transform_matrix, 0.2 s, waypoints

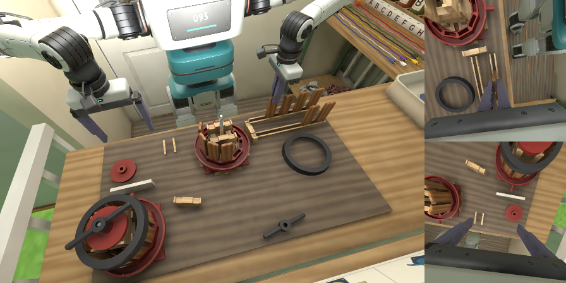R 399 -300 219, 0 0 -100, 0 -100 0, 128. L 338 219 137, 0 0 -100, -100 3 0, 10. Base. Camera 788 -119 664, -53 10 -84, 26 96 -5
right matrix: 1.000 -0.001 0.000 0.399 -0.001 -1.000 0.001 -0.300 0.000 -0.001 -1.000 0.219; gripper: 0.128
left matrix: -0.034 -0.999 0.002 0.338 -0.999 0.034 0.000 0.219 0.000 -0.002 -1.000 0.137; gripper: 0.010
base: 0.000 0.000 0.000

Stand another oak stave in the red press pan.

right matrix: 1.000 -0.001 0.001 0.399 -0.001 -1.000 0.001 -0.300 0.001 -0.001 -1.000 0.219
left matrix: -0.017 -1.000 0.002 0.338 -1.000 0.017 0.001 0.212 -0.001 -0.002 -1.000 0.168; gripper: 0.000
